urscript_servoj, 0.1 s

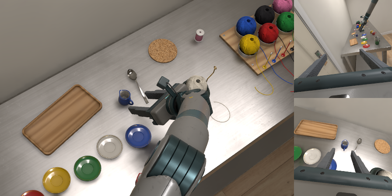R joints -45 119 -30 64 44 46 -108, 551 -813 90, 65 14 -75, 20 -98 0, 62. L joints 35 20 -9 126 -103 78 -28, 575 44 280, 34 -91 -24, -93 -29 -25, 128. Torso joints 674. Camera 16 -310 1354, 37 -36 -86, -60 -80 8
servoj([-0.7796, 2.0845, -0.5223, 1.1139, 0.7695, 0.7951, -1.8916]) # right
rq_move(132) # right
servoj([0.6189, 0.3515, -0.1568, 2.1946, -1.7944, 1.3585, -0.4902]) # left
rq_move(0) # left
set_torso([0.674])

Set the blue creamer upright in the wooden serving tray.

servoj([-0.8407, 2.0581, -0.4457, 1.0673, 0.7389, 0.7855, -1.8692]) # right
servoj([0.6187, 0.3520, -0.1552, 2.1946, -1.7918, 1.3581, -0.4909]) # left
